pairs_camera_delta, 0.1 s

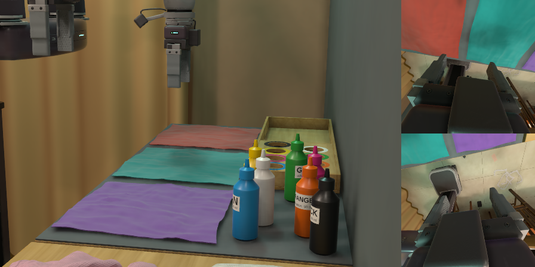R -261 -155 1072, -1 98 21, -18 21 -96, 94. L -49 -123 1375, -1 98 21, -18 21 -96, 94. Base. Camera 337, 1 -98 -21

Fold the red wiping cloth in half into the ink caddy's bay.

noop
